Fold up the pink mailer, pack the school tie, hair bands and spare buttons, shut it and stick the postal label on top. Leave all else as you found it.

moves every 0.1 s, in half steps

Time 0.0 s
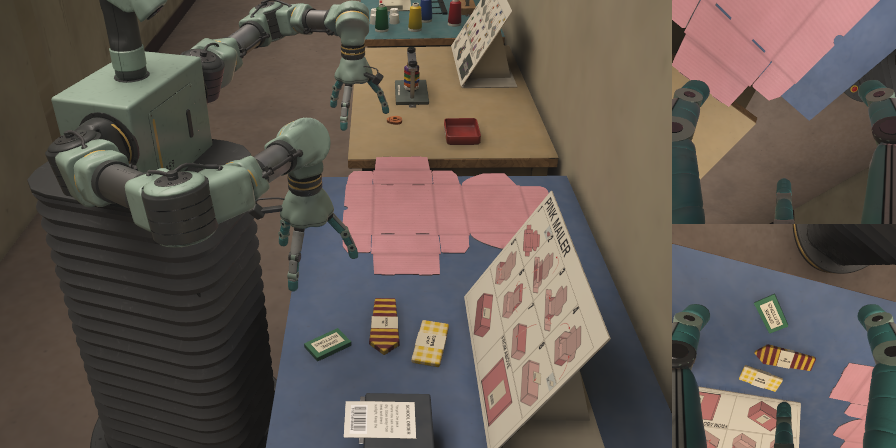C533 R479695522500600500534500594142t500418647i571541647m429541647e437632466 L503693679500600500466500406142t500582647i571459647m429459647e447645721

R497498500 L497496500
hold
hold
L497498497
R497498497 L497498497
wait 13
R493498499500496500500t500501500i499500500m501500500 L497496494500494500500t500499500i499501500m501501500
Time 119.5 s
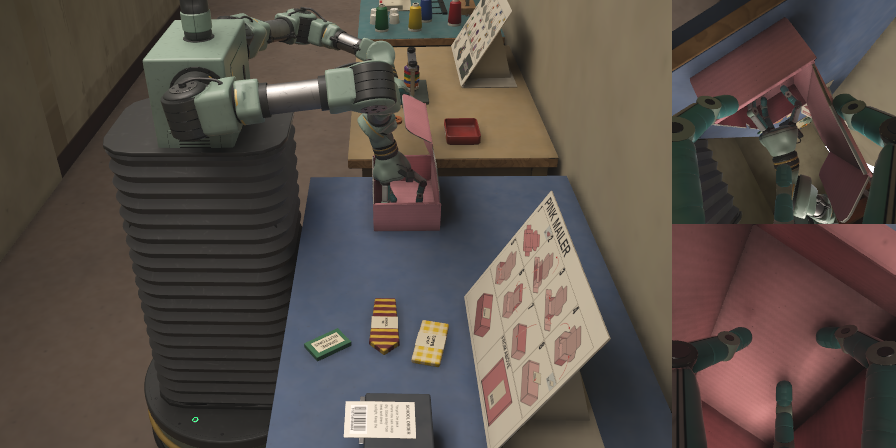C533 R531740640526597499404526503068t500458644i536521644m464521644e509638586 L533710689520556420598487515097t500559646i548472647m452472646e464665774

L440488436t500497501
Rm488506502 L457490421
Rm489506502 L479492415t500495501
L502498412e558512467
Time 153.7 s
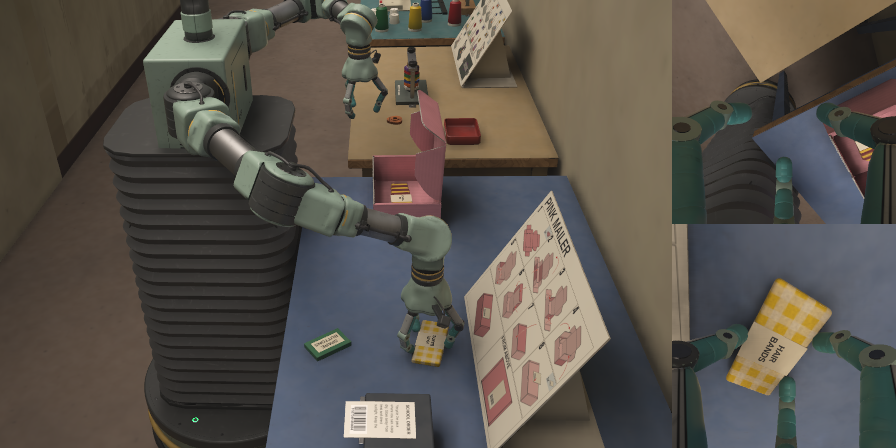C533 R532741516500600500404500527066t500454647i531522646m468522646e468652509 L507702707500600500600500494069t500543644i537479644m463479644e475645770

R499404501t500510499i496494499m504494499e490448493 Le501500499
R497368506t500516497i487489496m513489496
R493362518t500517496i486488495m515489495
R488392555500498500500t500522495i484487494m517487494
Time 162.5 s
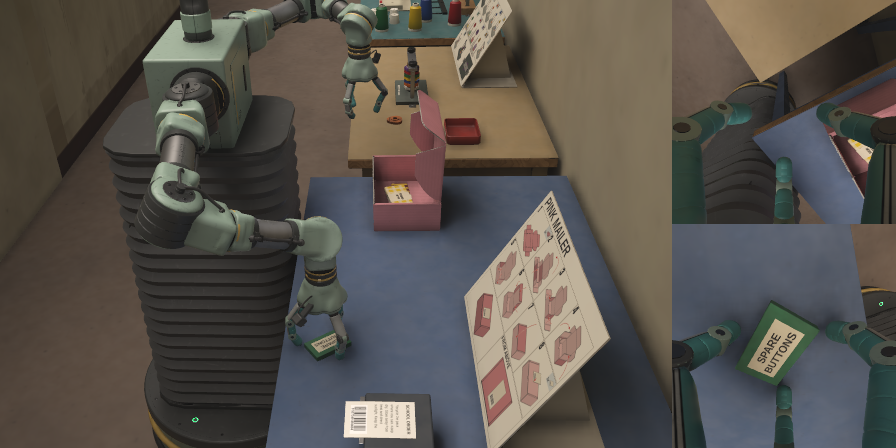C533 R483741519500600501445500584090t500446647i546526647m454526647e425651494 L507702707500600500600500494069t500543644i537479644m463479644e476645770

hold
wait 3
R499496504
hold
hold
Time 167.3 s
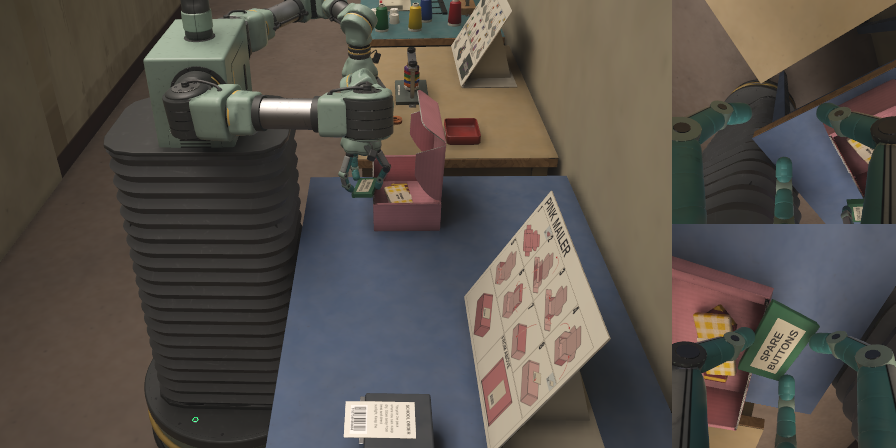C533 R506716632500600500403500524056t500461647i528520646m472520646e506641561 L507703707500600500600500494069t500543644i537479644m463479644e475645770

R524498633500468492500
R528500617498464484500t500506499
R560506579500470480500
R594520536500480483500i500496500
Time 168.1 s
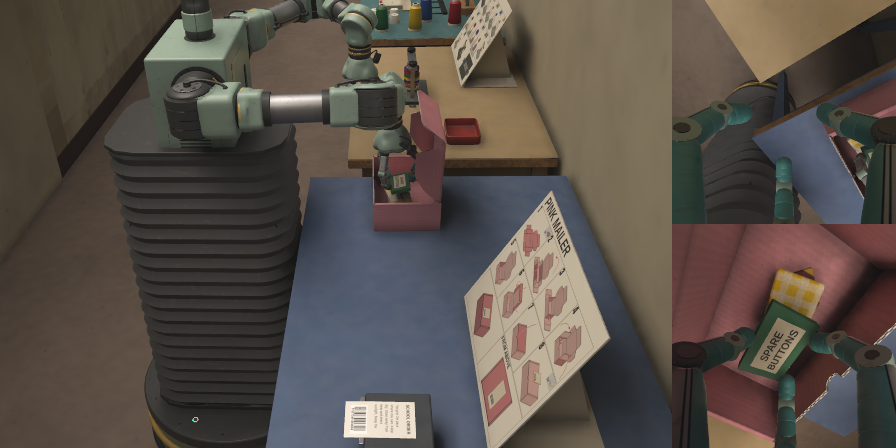C533 R528727650509600500400509503056t500460647i528520646m472520646e510647584 L508703707500600500600500494069t500543644i537479644m463479644e476645769

Rm500497500
hold
Rt500505499i500497500
Ri501497500m499497500
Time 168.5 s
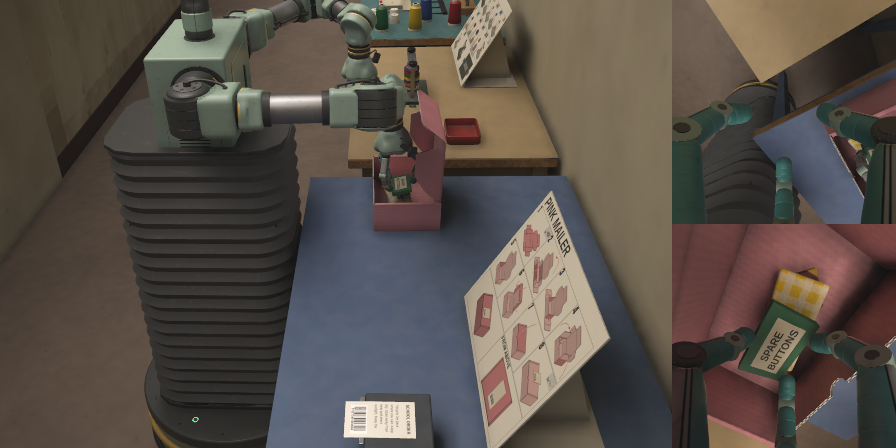C533 R528728650510599500401510503056t500461647i528520646m472520646e510648584 L507702707500600500600500494069t500543644i537479644m463479644e475645770

hold
hold
R499498496
hold
hold
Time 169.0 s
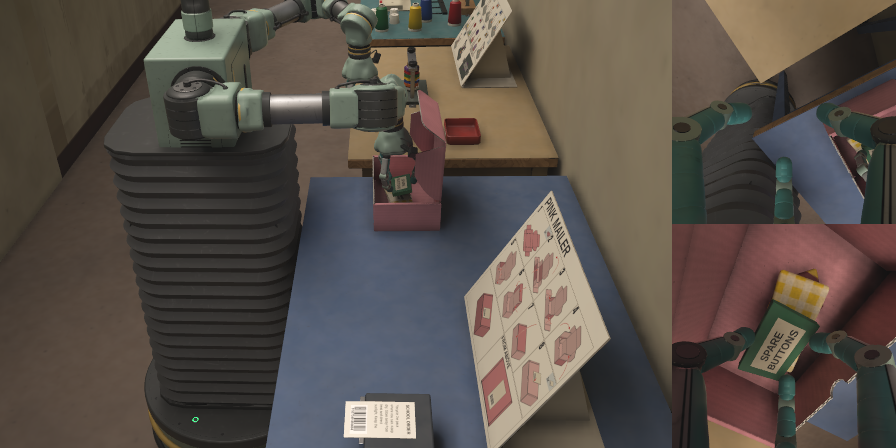C533 R528728650510599500401510503056t500460647i528520646m472520646e510648584 L507703707500600500600500494069t500543644i537479644m463479644e476645770

hold
R497512494
R496528493
R496532493
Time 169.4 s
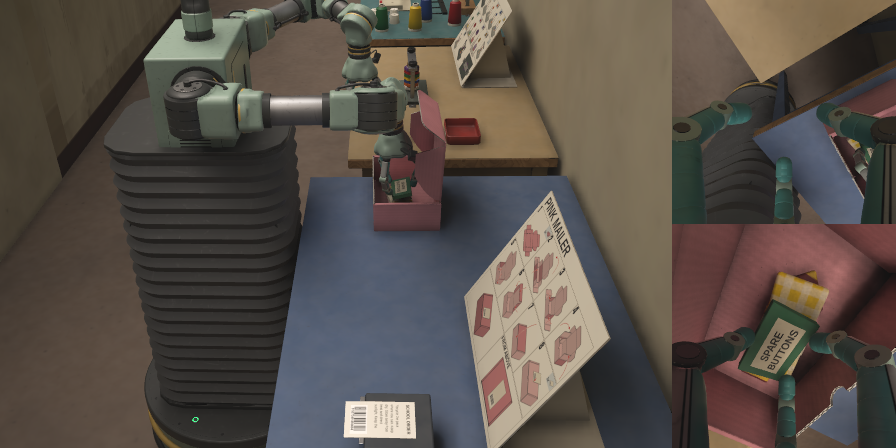C533 R528730649510600500401510503056t500460647i528520646m472520646e510649584 L507703707500600500600500494069t500543644i537479644m463479644e476645770

R497526497
R499512499
hold
R497504497t500506499i500497500m500497500
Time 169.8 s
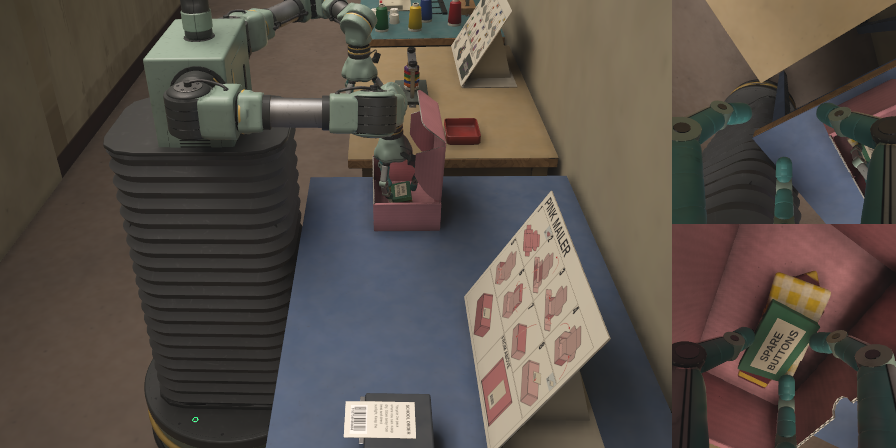C533 R528732649510599500401510503057t500460647i528520646m472520646e510651584 L507702707500600500600500494069t500543644i537479644m463479644e476645770

Ri499496500m501496500
Rt500507498i498496499
hold
R499498499
Rt500507499
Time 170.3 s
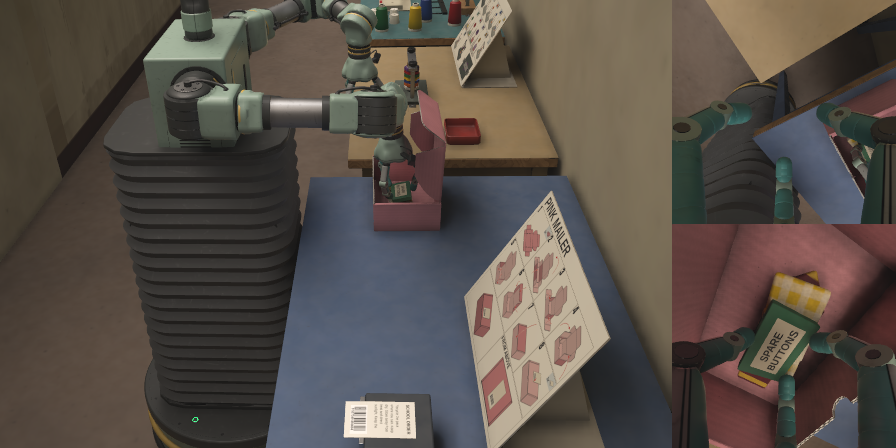C533 R528732649510600500401510503056t500460646i528520646m472520646e510651584 L507703707500600500600500494069t500543644i537479644m463479644e476645770

hold
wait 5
Rt500505499i499497499m501497499
Rt500501500i500499500m500499500
Rt500499500i501500500m499500500
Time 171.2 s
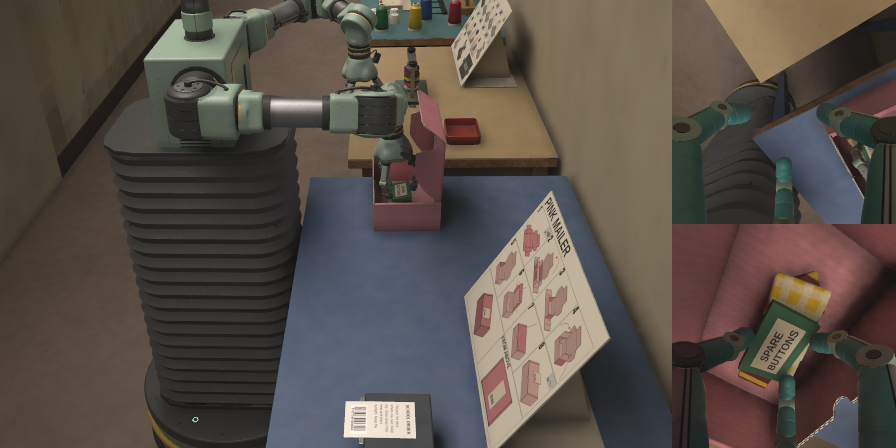C533 R528732649510600500401510503057t500460647i528520646m472520646e510651584 L507703707500600500600500494069t500543644i537479644m463479644e476645770

Rt500498500i502501500m498501500
Rt500497500i504502500m496502500
Rt500496500i506503501m494503501
Rt500490500i512505501m487506501
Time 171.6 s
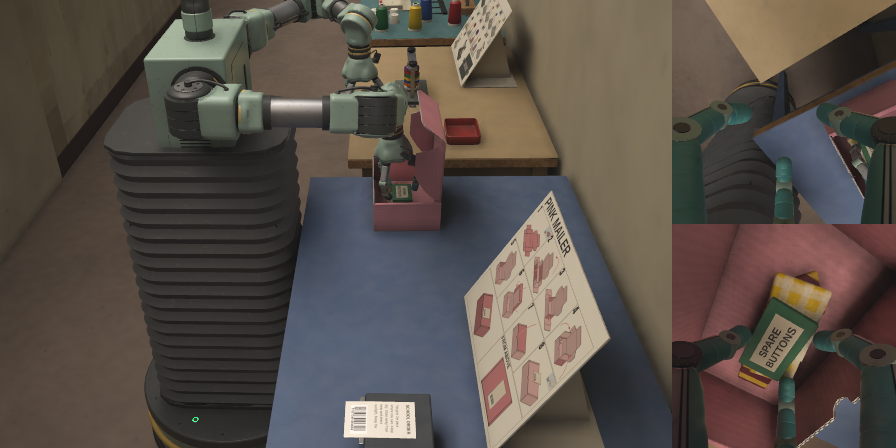C533 R528733649510600500401510503066t500456647i533522646m467522646e510651584 L507703707500600500600500494069t500543644i537479644m463479644e476645770

Rt500493500i511504501m489504501
Rm492502500
hold
Ri502500500
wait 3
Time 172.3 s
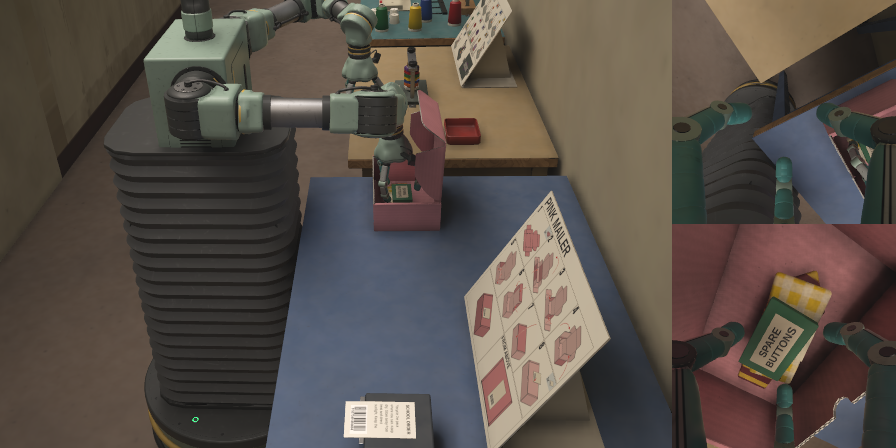C533 R528732649510599500401510503084t500450647i543525647m457525647e510651584 L507703707500600500600500494069t500543644i537479644m463479644e476645770

Lt500506502i506497502m495497502
Lt500520505i517490505m483490505
Lt500529504i528484504m474485504
Lt500529500i526484500m475486500
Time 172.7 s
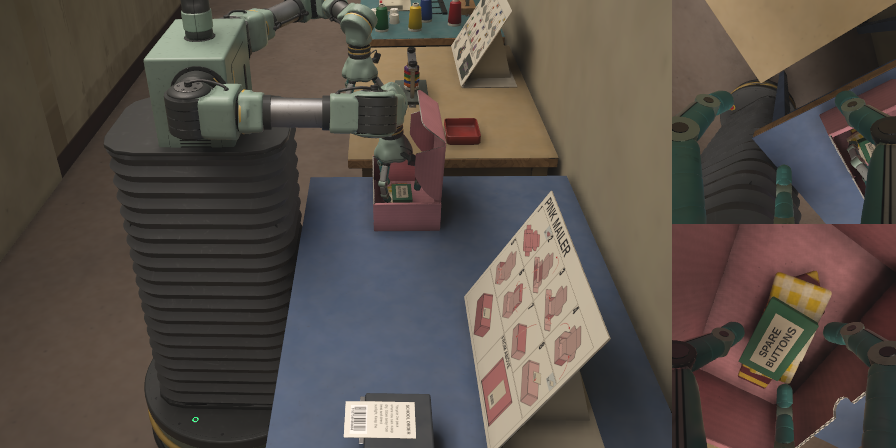C533 R528732649510599500401510503084t500450647i543525647m457525647e510651584 L507703707500600500600500494118t500567649i558467649m443467649e476645770

Li518489497m482489497
Lt500511498
Lt500506499m495497499
hold
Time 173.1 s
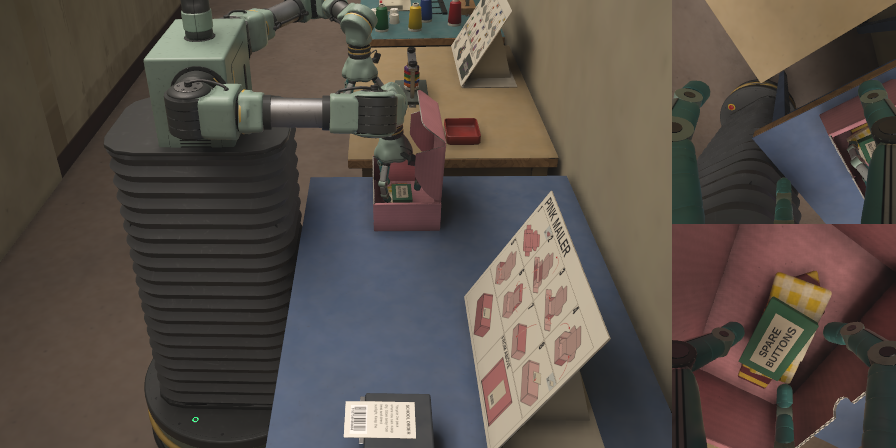C533 R528732649510599500401510503084t500450647i543525647m457525647e510651584 L507703707500600500600500494142t500583647i571459646m429459647e476645770

R497488497t500495500i505503500m495502500 L504500499496502501500t500493500i496503500m505503500
R500452497t500487500i512507500m488506500 L531516497479514504500t500487500i489506500m511506500
R494418494t500484500i514508500m485508500 L561534498460526509500i490506500
R467402490 L586548498448536510500t500491499i490506499m509505499
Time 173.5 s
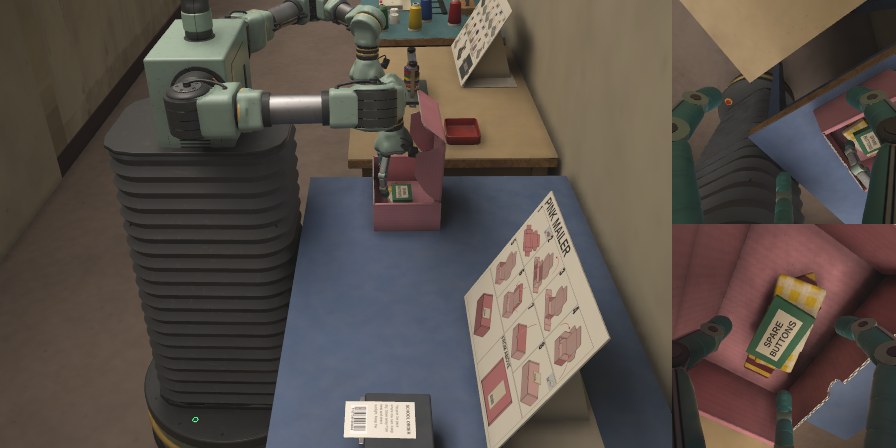C533 R528725649510599500401510503111t500436647i555532647m445532647e510647583 L513706707496599487599502485124t500570647i560465647m440465647e474647770

R433410482500498500500 L599552499444536512500t500494500i490506500m509506500
R408422474501488499500 L609550497446534509500t500495500i490506500m510506500
R402426471504476496500 L619546496455528506500t500494500i489506500m510506500
R423420473508458491500 L626538494469520503500t500493500i490506500m510506500
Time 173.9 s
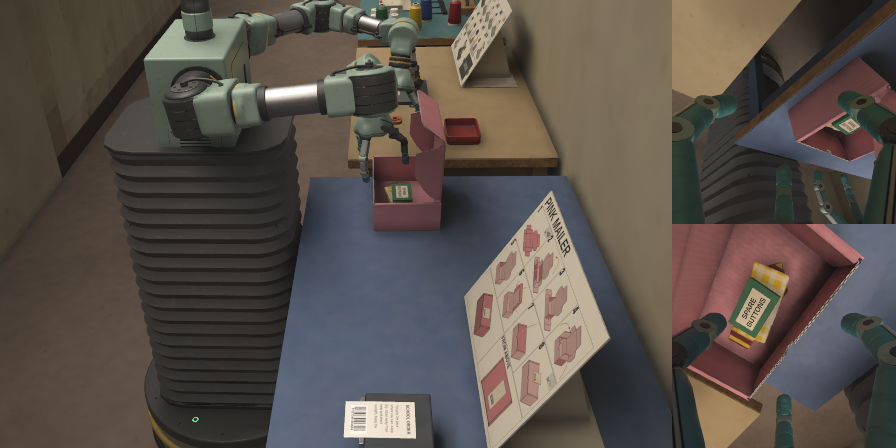C533 R514711646512599502401512495118t500433647i558533647m442534647e509637577 L532715706485591461594501466100t500562647i548472646m451472647e479655767

R450408479510444490500 L630528493483512500500t500492500i490506500m510506500
R476398485511436489500 L633520493t500492500i496503500m504502500
R487396490511434489500 L630516490t500492500i496502500m504502500
R491406492511440489500 L616518485t500491500m503502500
